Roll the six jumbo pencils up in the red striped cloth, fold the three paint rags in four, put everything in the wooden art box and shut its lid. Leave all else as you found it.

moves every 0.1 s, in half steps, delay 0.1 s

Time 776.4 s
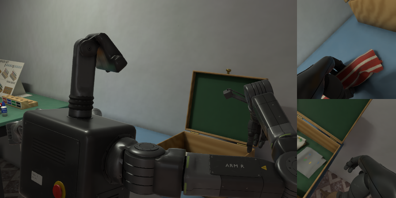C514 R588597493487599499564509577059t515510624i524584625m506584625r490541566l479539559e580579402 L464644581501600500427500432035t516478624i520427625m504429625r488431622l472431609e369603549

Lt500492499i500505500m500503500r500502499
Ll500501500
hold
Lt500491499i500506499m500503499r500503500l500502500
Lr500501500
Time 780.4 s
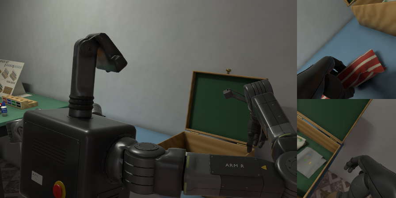C514 R588597493487599499564509577059t515510624i524584625m506584625r490541566l479539559e580579402 L464639581500600499427500432034t515478624i520429625m504429625r488433622l472433609e369602550

hold
hold
hold
Lr500501500
hold
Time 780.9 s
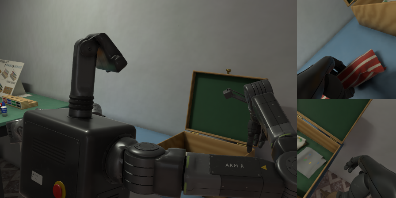C514 R588597493487599499564509577059t515510624i524584625m506584625r490541566l479539559e580579402 L464639581500600499427500432034t515478624i520429625m504429625r487433622l472433609e369602550

hold
Lr500502499
hold
hold
hold
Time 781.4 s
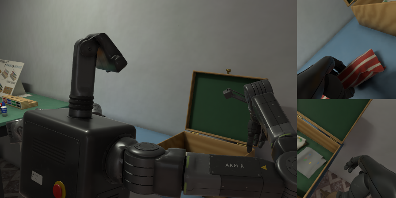C514 R588597493487599499564509577059t515510624i524584625m506584625r490541566l479539559e580579402 L464639581500600499427500432034t515478624i520429625m504429625r487434621l472433609e369602550

hold
hold
Li500503500m500502500l501501500
Lt500497500i500502500m500502500l501502500
Lm500502500
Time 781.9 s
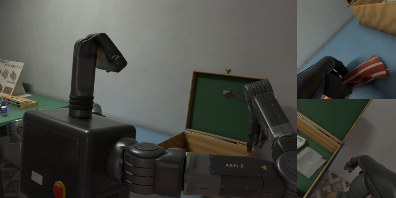C514 R588597493487599499564509577059t515510624i524584625m506584625r490541566l479539559e580579402 L464639581500600499427500432020t516469623i520434625m504433625r487435621l473434609e369602550

Lt500497500i500502499m500502500l500502500
Li500503500m500503500l500502500
Lt500497500l500502500
Li500503500l500502500
Lt500497499i500503499m500502500l500502500
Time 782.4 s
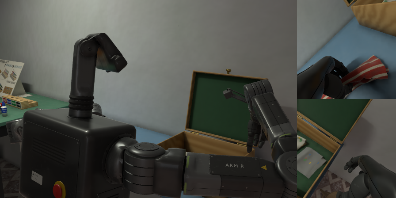C514 R588597493487599499564509577059t515510624i524584625m506584625r490541566l479539559e580579402 L464639581500600499427500432014t516466623i520437625m504436625r487435621l473437609e369602550

Lt500497499i500503499m500503500l500502500
Ll500502500
hold
Li500503500
Lt500496499
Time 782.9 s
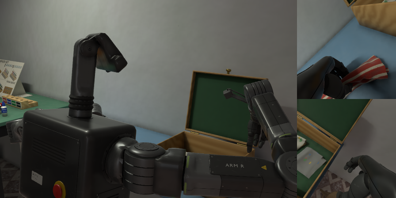C514 R588597493487599499564509577059t515510624i524584625m506584625r490541566l479539559e580579402 L464638581500600500427500432013t516466623i520438625m504437625r487435621l472440609e369602550

hold
Lm500502499l500501500
L499498498i500503499
L500492500
L502486499500500503500
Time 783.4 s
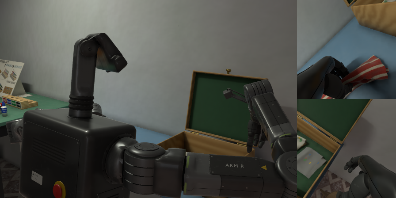C514 R588597493487599499564509577059t515510624i524584625m506584625r490541566l479539559e580579402 L464638581500600499427500432013t516466623i520438625m504438625r487435621l472440609e369602550

L503478498
L503474498498498501500m500502500
L504470499498498501500
L503472500498498504500
L504472499498498504500t500495499
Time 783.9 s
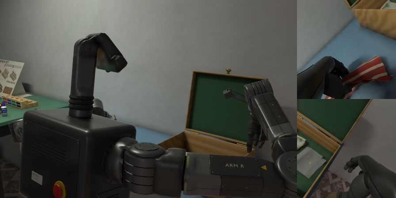C514 R588597493487599499564509577059t515510624i524584625m506584625r490541566l479539559e580579402 L465633581498600498427497431013t516466623i520438625m504438625r487435621l472441609e372602552

L504472499498498504500
L506472498497498502500i500503499
L506472498497500502500l500501500
L506472498497500502500i500504499m500503499
L507472499498498504500
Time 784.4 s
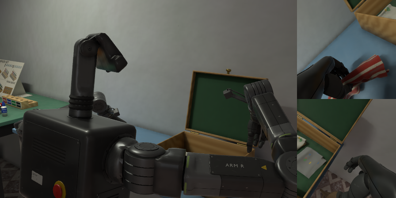C514 R588597493487599499564509577059t515510624i524584625m506584625r490541566l479539559e580579402 L466626581495600496428494431013t516466623i521439625m504438625r487435621l472441609e377602555

L509472498498498504500
L509474498497498502500
L509474498497500502500
L509474498497500502500
L508474497498500504500
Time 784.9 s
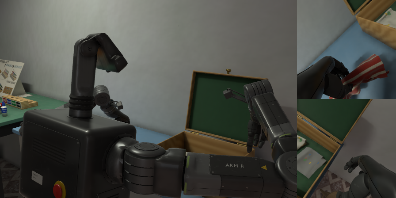C514 R588597493487599499564509577059t515510624i524584625m506584625r490541566l479539559e580579402 L469621581493600493429490430013t516466623i521439625m504439625r487435621l472442609e382602557

L506480498
L504484499498498501500
L502488499
L502492499
hold
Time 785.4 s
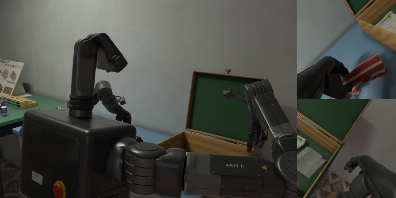C514 R588597493487599499564509577059t515510624i524584625m506584625r490541566l479539559e580579402 L470617580491599492430488429013t516467624i521439625m504439625r487435621l472442609e387601559

hold
hold
hold
hold
hold
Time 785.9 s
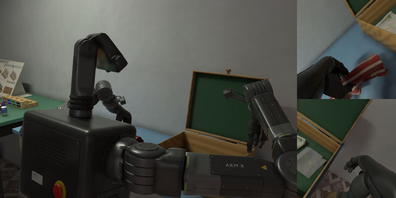C514 R588597493487599499564509577059t515510624i524584625m506584625r490541566l479539559e580579402 L470617581491599492430488429013t516466624i521439625m504439625r487435621l472442609e387601559

hold
hold
hold
hold
hold
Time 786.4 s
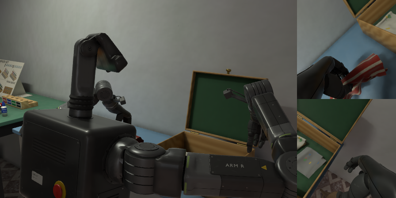C514 R588597493487599499564509577059t515510624i524584625m506584625r490541566l479539559e580579402 L470617581491599492430488429013t516466624i521439625m504439625r487435621l472442609e387601559

hold
hold
hold
hold
hold
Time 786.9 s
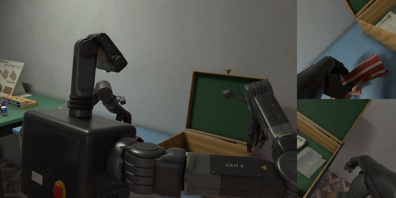C514 R588597493487599499564509577059t515510624i524584625m506584625r490541566l479539559e580579402 L470617581491599492430488429013t516466624i521439625m504439625r487435621l472442609e387601559

hold
hold
hold
hold
hold
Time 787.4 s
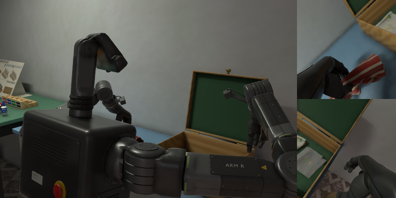C514 R588597493487599499564509577059t515510624i524584625m506584625r490541566l479539559e580579402 L470617581491599492430488429013t516466624i521439625m504439625r487435621l472442609e387601559

hold
hold
hold
hold
hold
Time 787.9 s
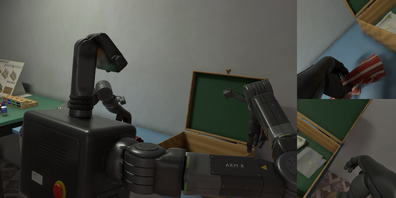C514 R588597493487599499564509577059t515510624i524584625m506584625r490541566l479539559e580579402 L470617581491599492430488429013t516466624i521439625m504439625r487435621l472442609e387601559

hold
hold
hold
hold
hold
hold
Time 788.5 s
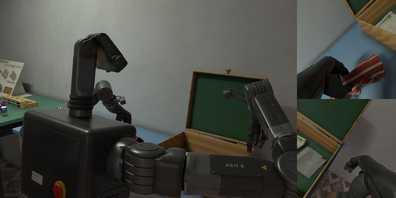C514 R588597493487599499564509577059t515510624i524584625m506584625r490541566l479539559e580579402 L470617581491599492430488429013t516466624i521439625m504439625r487435621l472442609e387601559

hold
hold
hold
hold
hold
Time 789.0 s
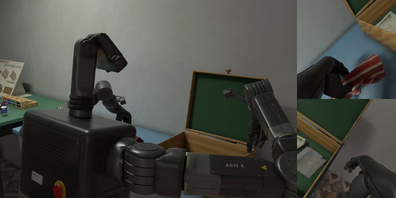C514 R588597493487599499564509577059t515510624i524584625m506584625r490541566l479539559e580579402 L470617581491599492430488429013t516466624i521439625m504439625r487435621l472442609e387601559

hold
hold
hold
hold
hold
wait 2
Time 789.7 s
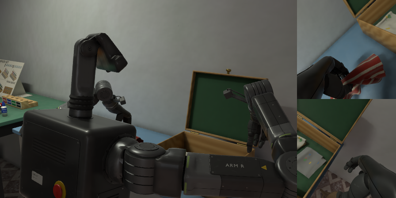C514 R588597493487599499564509577059t515510624i524584625m506584625r490541566l479539559e580579402 L470617581491599492430488429013t516466624i521439625m504439625r487435621l472442609e387601559

hold
hold
hold
hold
hold
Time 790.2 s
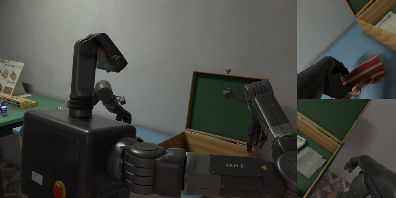C514 R588597493487599499564509577059t515510624i524584625m506584625r490541566l479539559e580579402 L470617581491599492430488429013t516466624i521439625m504439625r487435621l472442609e387601559

hold
hold
hold
hold
hold
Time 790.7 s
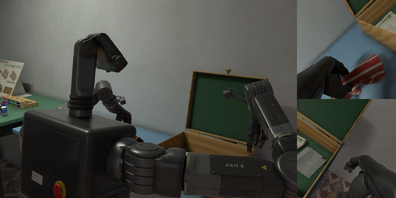C514 R588597493487599499564509577059t515510624i524584625m506584625r490541566l479539559e580579402 L470617581491599492430488429013t516466624i521439625m504439625r487435621l472442609e387601559

hold
hold
hold
hold
hold
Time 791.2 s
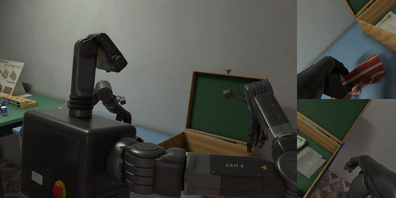C514 R588597493487599499564509577059t515510624i524584625m506584625r490541566l479539559e580579402 L470617581491599492430488429013t516467624i521439625m504439625r487435621l472442609e387601559

hold
hold
hold
hold
hold
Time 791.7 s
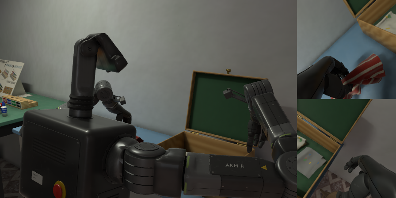C514 R588597493487599499564509577059t515510624i524584625m506584625r490541566l479539559e580579402 L470617581491599492430488429013t516467624i521439625m504439625r487435621l472442609e387601559

hold
hold
hold
hold
hold
hold
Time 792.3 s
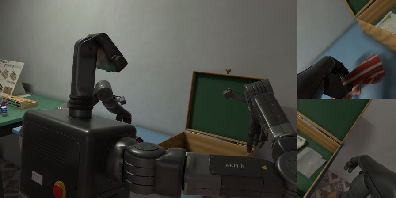C514 R588597493487599499564509577059t515510624i524584625m506584625r490541566l479539559e580579402 L470617581491599492430488429013t516467624i521439625m504439625r487435621l472442609e387601559

hold
hold
hold
L502488496
L506478495498500501500
L512466493498498501500
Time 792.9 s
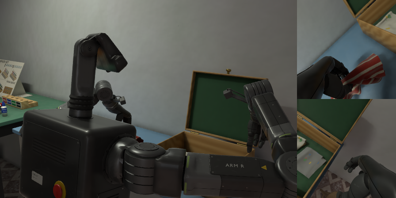C514 R588597493487599499564509577059t515510624i524584625m506584625r490541566l479539559e580579402 L470616580491599492430488429013t516467624i521439625m504439625r487435621l472442609e388600560

L515458493
L519454492500498500500
L519454492498498501500
L520458490e534472514
L521462488498498501500t500494498e525462513
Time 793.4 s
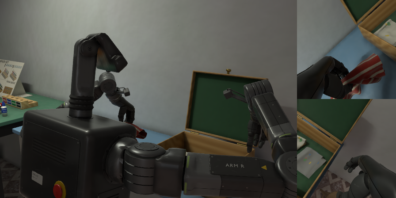C514 R588597493487599499564509577059t515510624i524584625m506584625r490541566l479539559e580578402 L475606579491599490432486428013t516467624i521439625m504439625r487435621l472442609e397596563

L525468486e520460512
L528474483500498500500e524464512
L531480481500498500500e526468510
L532482480e526470508
L536488477500498500500e532478505
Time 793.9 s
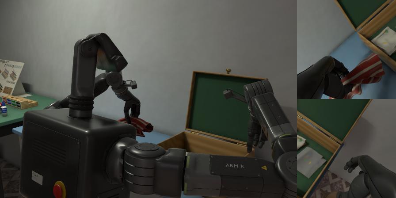C514 R588597493487599499564509577059t515510624i524584625m506584625r490541566l479539559e580579402 L481600576490599489433485427013t516467623i521439625m504439625r487435621l472442609e402589566

L539492475t500494499e539488505
L540496474502498499500e541488504
L540494474e535480503
L540494474t500493498i500504499e537480502
L538494473499498498500m500503499l500501500e538488500
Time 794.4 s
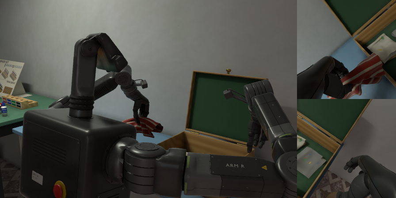C514 R588597493487599499564509577059t515510624i524584625m506584625r490541566l479539559e580578402 L492598569490599490434486426013t516467624i521439625m504439625r487435621l472442609e412583567

L538496473e540484499
L539494475500498500500e537476499
L539496475500498500500e539478498
L539494475
L539494475502498499500
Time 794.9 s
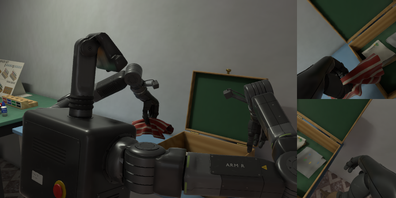C514 R588597493487599499564509577059t515510624i524584625m506584625r490541566l479539559e580578402 L502598564490599489435485425012t516466624i521439625m504439625r487435621l472442609e420579567

L539496475
L539496475500498500500
L538494473e539480492
L538494473500498500500e537470492
L538494473e535474490
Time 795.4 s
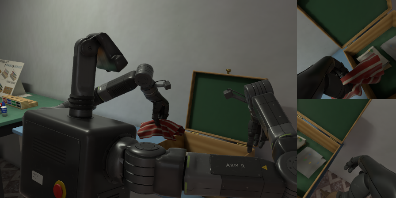C514 R588597493487599499564509577059t515510624i524584625m506584625r490541566l479539559e580578402 L512598558490599489436485425012t516466624i521439625m504439625r487435621l472442609e431577565

L539496475e541486488
L539496475500498497500
L539498475
L539498475500498500500
L539500475500498500500
